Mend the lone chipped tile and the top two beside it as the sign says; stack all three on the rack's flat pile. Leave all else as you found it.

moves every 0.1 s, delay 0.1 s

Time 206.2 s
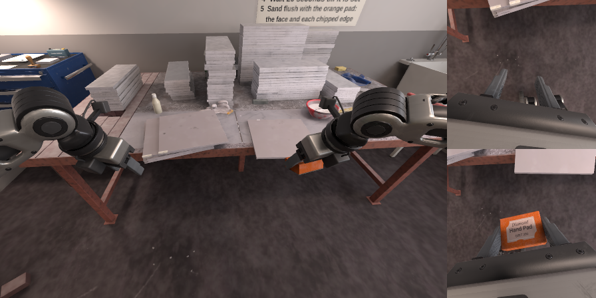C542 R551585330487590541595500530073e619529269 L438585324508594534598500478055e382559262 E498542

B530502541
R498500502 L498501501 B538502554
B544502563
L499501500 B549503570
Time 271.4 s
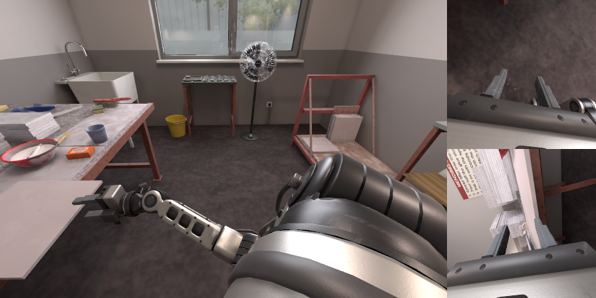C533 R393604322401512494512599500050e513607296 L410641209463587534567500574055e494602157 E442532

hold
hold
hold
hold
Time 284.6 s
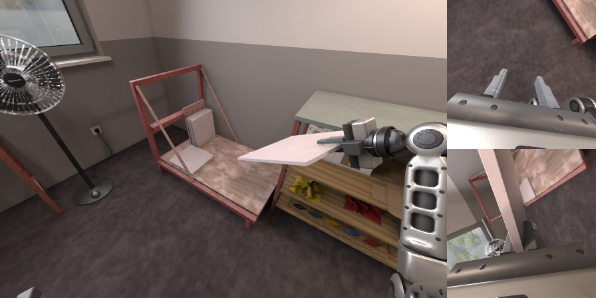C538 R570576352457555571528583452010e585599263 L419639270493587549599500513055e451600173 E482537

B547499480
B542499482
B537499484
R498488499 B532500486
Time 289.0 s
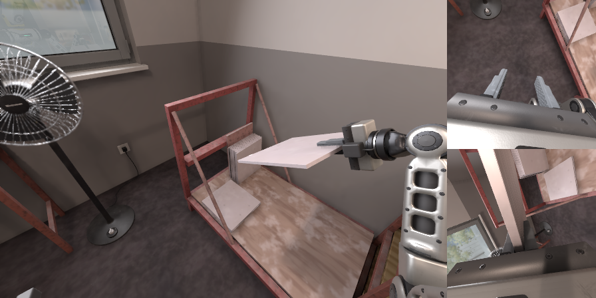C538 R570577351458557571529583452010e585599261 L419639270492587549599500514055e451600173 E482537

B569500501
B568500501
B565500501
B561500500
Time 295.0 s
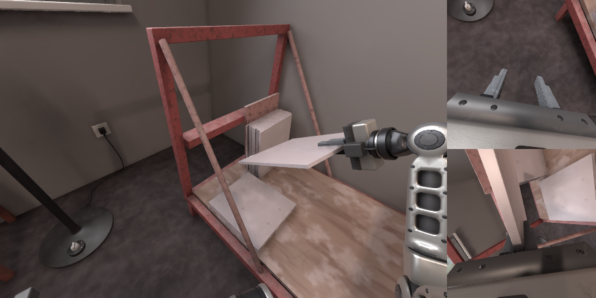C538 R571577351458558570530582450010e586599264 L419638270492587549599500514055e450600176 E482537

R497494501e491500501
R491509506508497504500e486503498
R484526512507494504500e482506495
R481534514506492504500e482506495
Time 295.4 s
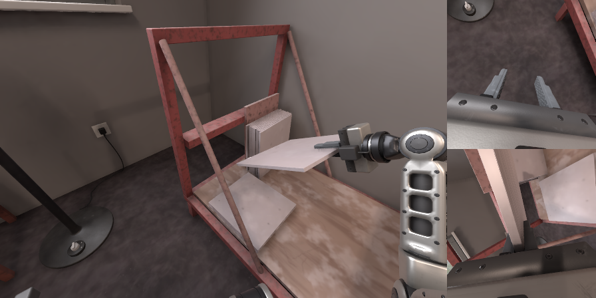C538 R568582353456558569532582452010e584600264 L419639270493587549599500514055e450600176 E482537

R481533514506493504500e483505498
R481531514507494504500e484504499
R481531513507494504500e486503501
R481531513507493504500e487503505
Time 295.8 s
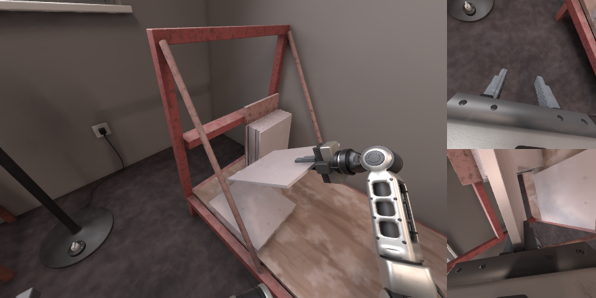C538 R561602359450560563538580454010e579603261 L419639270493587549599500514055e450600176 E482537

R483527512506494505500e488503508
R488511508e491502506
R495495503507499506500e495500503
Re497500502
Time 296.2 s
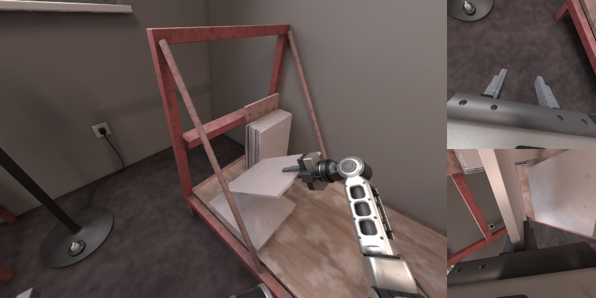C538 R555615362446561557542579455010e576604263 L419639270493587549599500514055e450600176 E482537

R499487500
hold
R497488500506500506500
hold
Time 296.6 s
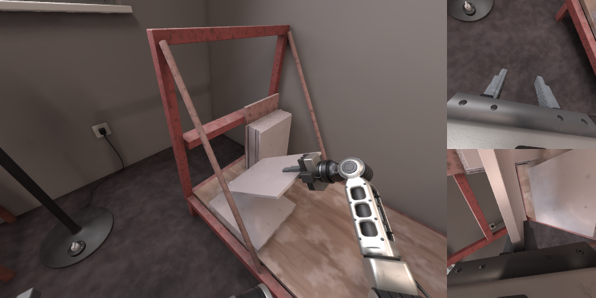C538 R556615362446561558542580456010e576604262 L419639270493587549599500514055e450600176 E482537

R498488501
hold
hold
R498487502
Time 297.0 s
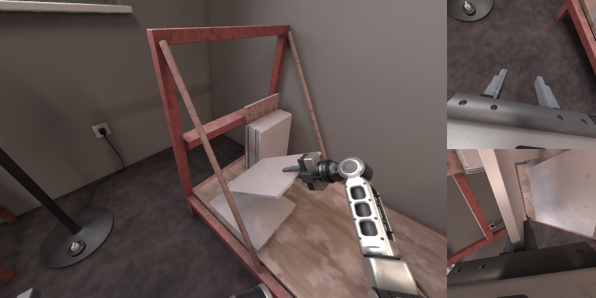C538 R556615362446561558541580456010e576604263 L419639270493587549599500514055e450600176 E482537

R497485502
R497483502
R497483502
R497484502
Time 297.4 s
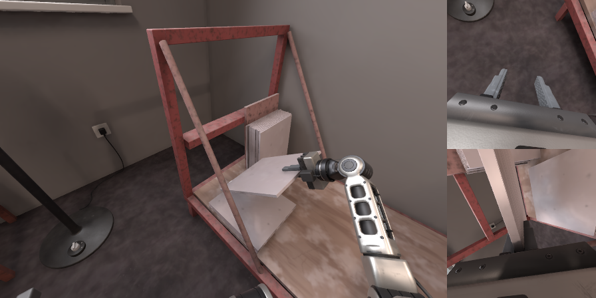C538 R555613363446561558541579456010e576604263 L419639270493587549599500514055e450600176 E482537

hold
hold
R498488501
hold
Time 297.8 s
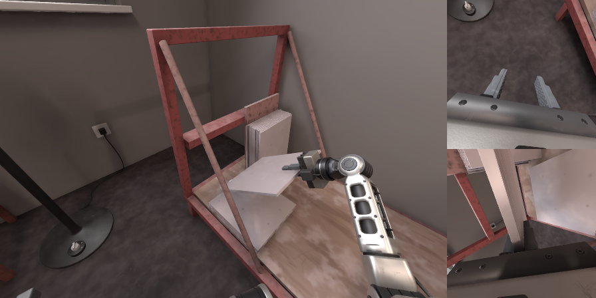C538 R555613363446561558541580456010e576603264 L419639270493587549599500514055e450600176 E482537

R494499503
R488514505
R483526506
R483527506
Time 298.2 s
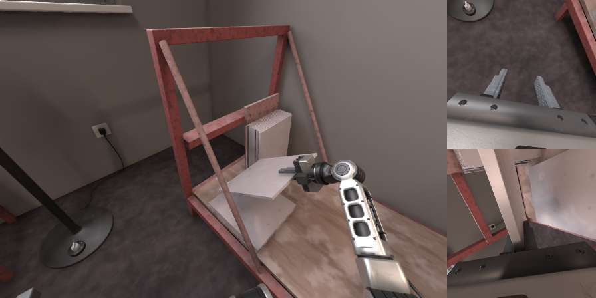C538 R552620364446560559541580456010e574604263 L419639270493587549599500514055e450600176 E482537

R484524507
R484523507506500506500
R486521504
R488521502500500500510
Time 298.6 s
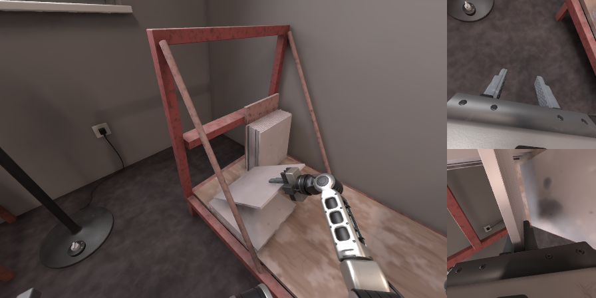C538 R546636367446560559541580456010e568606263 L419639270493587549599500514055e450600176 E482537

R493516500499500500503
R498516495501499502517
R502523490501499502500
R507528487500499500521
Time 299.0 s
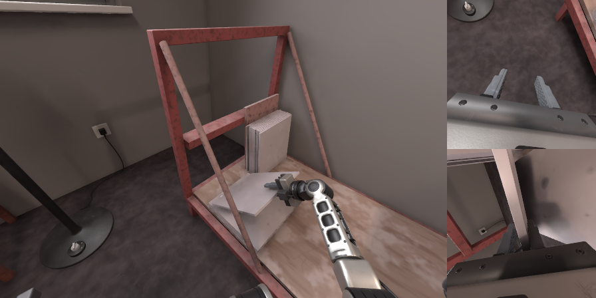C538 R545645367447563557543578454037e566606264 L419639270493587549599500514055e450600176 E482537

R510528487
R510529487499499500509
R508530489
R506530491499500499508
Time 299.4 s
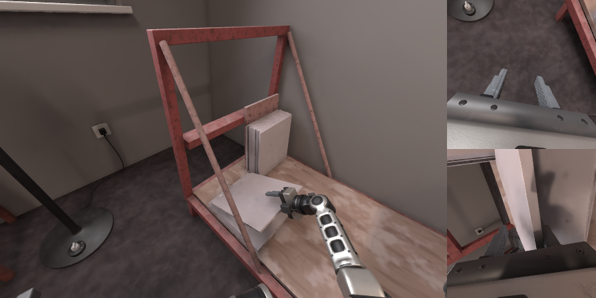C538 R549657362446562557542578454056e566607261 L419639270493587549599500514055e450600176 E482537

R505529492
R506527492
R508519490
R510509488
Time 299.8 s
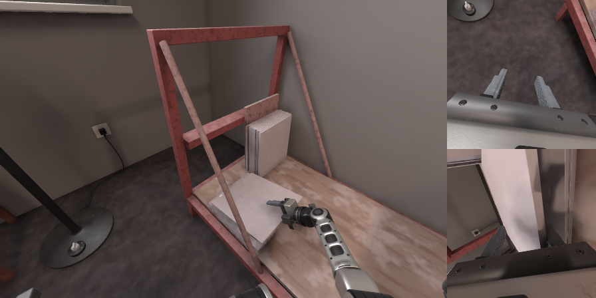C538 R552670359446562557541579454065e566607263 L419639270493587549599500514055e450600176 E482537

R512501486
R513499485
R512501487
R511504489
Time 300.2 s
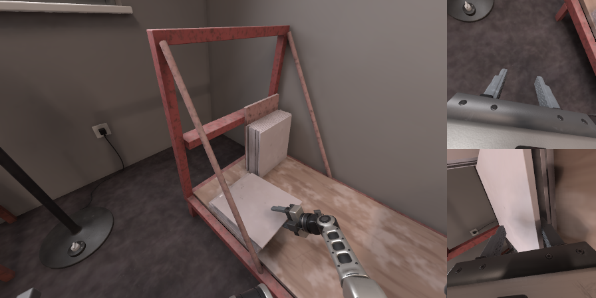C538 R556672353446562557542578454064e567607260 L419639270493587549599500514055e450600176 E482537

R510507491
R508509492
R507509493
R507507492
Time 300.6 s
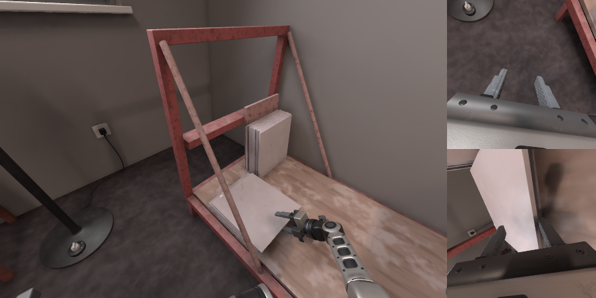C538 R560676349447563556542578453064e569607258 L419639270493587549599500514055e450600176 E482537

R511504488
R512504484
R509501489
hold
